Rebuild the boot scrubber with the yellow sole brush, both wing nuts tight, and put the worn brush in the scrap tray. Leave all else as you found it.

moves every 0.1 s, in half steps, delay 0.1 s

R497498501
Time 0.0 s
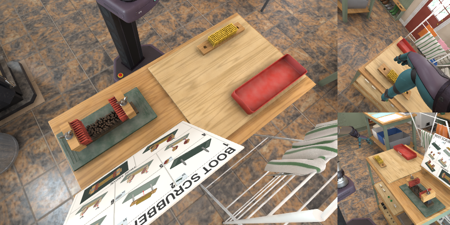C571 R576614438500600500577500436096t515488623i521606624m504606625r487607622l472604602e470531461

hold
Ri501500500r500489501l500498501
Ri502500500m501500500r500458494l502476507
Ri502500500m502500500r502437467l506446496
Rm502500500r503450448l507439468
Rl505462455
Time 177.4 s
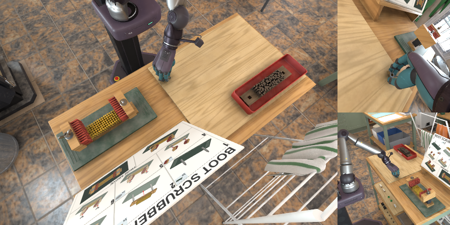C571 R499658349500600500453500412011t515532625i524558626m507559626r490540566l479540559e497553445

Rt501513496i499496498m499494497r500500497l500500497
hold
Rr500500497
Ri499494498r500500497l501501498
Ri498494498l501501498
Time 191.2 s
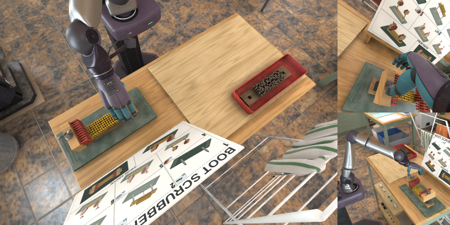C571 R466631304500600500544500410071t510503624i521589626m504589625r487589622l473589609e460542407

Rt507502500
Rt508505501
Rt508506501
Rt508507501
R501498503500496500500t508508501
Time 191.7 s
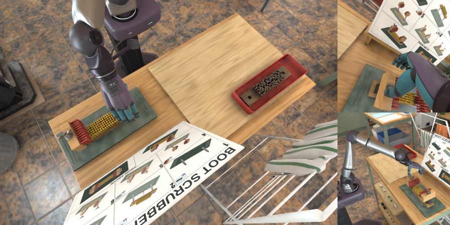C571 R467631303500600500545500411074t512500624i521589626m504589625r487589622l473589609e461543407

R498498506500490500500t507505501m500499500r500499500l500501500
R494496513500480500500t503502500i500496499m500495500r500495500l500495500
R490496520500470500500t500501500i500496500
R485496524500464500500i500495500m500495500r500495500
R478496526500460500500i500494500m500495500r500495500l500496500e483502494
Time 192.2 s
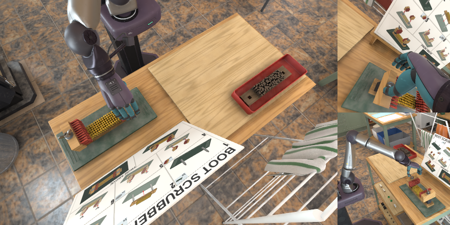C571 R467630306500600500556500417067t516503624i521585625m504584625r487584622l473584609e459543406

R478496526498460499500m500495500r500495500l500495500e485504490
R481496526498460499500i500495500m500495500r500495500l500495500
R486498522500466500500i500495500m500495500r500495500l500496500
R489498517500474500500i500495500m500495500r500495500l500495500
R492498512501484498500i500495500m500495500r500495500l500495500
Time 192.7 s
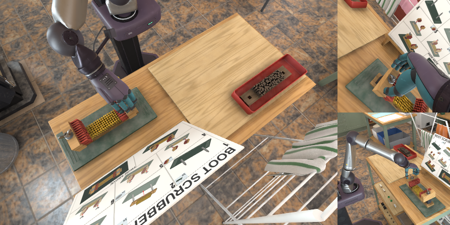C571 R463630310500600499577500437059t515503624i521577625m504577625r488577622l473577609e455543405

R494498506501492498500i500495500m500495500r500495500l500495500
Ri500496500m500495500r500494500l500495500
Ri500496500m500495500r500494500l500495500
Ri500496500m500495500r500494500l500495500
Ri500496500m500495500r500494500l500495500
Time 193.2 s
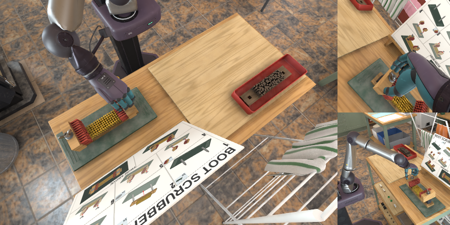C571 R462630311500600500581500441051t515503624i521570625m504569625r488568622l472569609e454543404

Ri500496500m500495500r500494500l500495500
Ri500496500m500495500r500494500l500495500
Ri500496500m500495500r500494500l500495500
Ri500495500m500495500r500494500l500495500
Ri500495500m500495500r500494500l500495500
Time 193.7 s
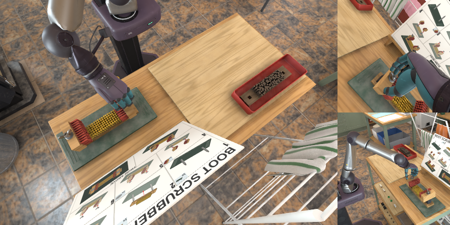C571 R462630311500600500580500441044t515503624i521563625m504561625r487559622l472561609e454543404

Ri500495500m500500499r500494500l500495500
Ri500495500m500501499r500495499l500495500
R498500503i500495500l500496500
Ri500495500r500499499
Rt500506500i500499499r500501500l501501500
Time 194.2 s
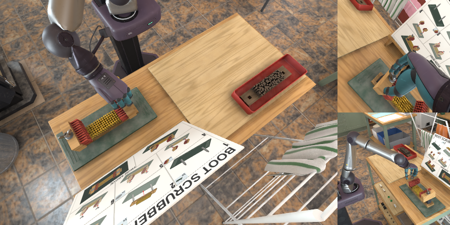C571 R462630311500600500581500441041t515503624i521556626m504561625r487553622l472554609e454543404

Rt501518499i499494497m500497499
Rt502533496i499486494m500493498r501499499l500502500
Rt503543489i499479490m500490496r501497498
Rt503534489i499479490m500491496r501496498
Rt502525489i499478490m501483495r500495498l500496500
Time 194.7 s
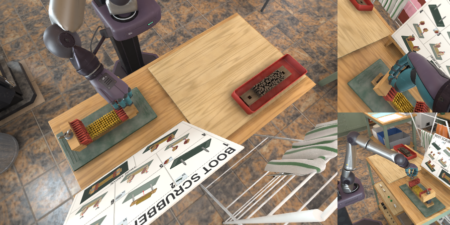C571 R463630311501600500581500441002t517536620i520550623m504557624r488553621l472556609e454543404

Ri498474488l500493500
Rt503525488m501482494
Rt503527486m501483493
Rt503528486
Rt503529485r501497499
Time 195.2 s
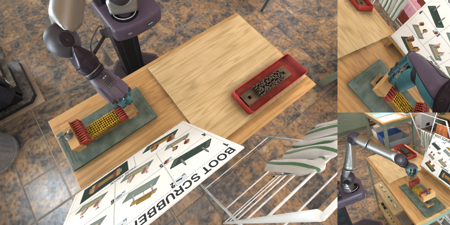C571 R463629311501600499581499441000t516535621i521548625m504553626r487551621l472549609e454543404

hold
hold
hold
R491502503502516501500
R493502503503530502500
R494502501503548502500
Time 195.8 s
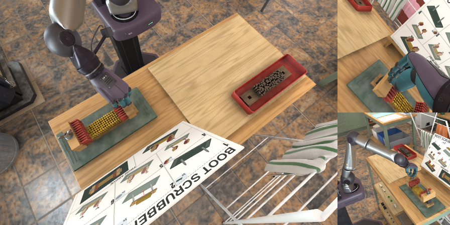C571 R463629311501600499579498438000t516535622i521547625m502553626r488550621l472549609e454543404

R494502501502560501500
R496502500502568501500t505529485m503483492r500499500
R494502501502570501500
R494504501503570502500
R494504501502570501500
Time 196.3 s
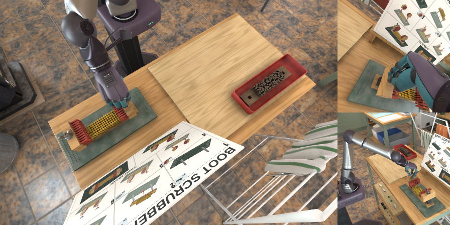C571 R464629309500600499545499411000t516535622i521547625m503553626r488551622l472549609e457541412

R494504501503570499500m502482490r500496499
R494504501503572499500e568510513
R494506501503572499500
R494504501503570499500
R494504501503570499500
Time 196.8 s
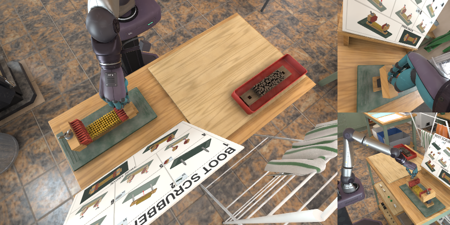C571 R464629307500600499495499400000t516535622i521547624m504553626r487551622l472549609e468541416

R494504501503570499500
R495504504503572499500
R495504504503572499500e618570483
R495504504503572499500
R495504504503572499500
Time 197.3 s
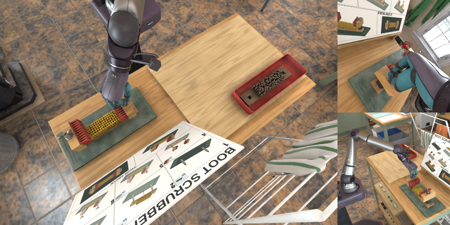C571 R462629306499600499447498415001t516534622i521546624m504553626r487551622l472549609e490551416

R495504504502572497500
R495504504502572497500t505531484i497478488r501495498
R497504505502572497500
R496504507501572498500
R496504507501572498500t507533483i498482489r502493497
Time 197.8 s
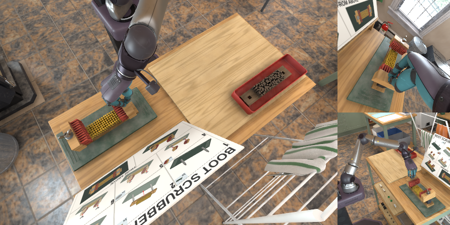C571 R461629305499600499412499452001t515533622i520544623m504553626r487553623l472549609e506567408

R496504507501572498500
R497504508502572497500
R497504508500570496500t508533483i498483491r501493497
R497504508500570496500e487548432
R497504508499570497500
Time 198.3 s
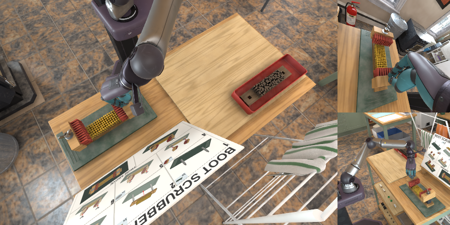C571 R459629305499600500400499500002t514532622i520543623m504553626r487554623l472549609e509579396

R500504507501564498500
R502504508499552497500t510535482i498486492
R503504507500534496500
Rt512536482i498488493m501482489r501490496
hold
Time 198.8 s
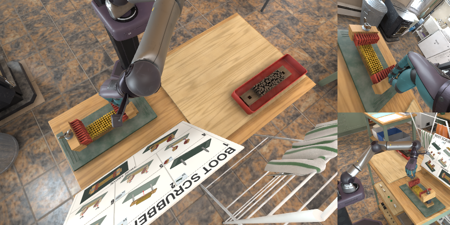C571 R458629305499600500407499536002t512530622i520541622m504553626r487555624l472549609e505585385

hold
R507504504
Rt513536481i498489494m501481489r502489495
hold
hold
Rr501491496
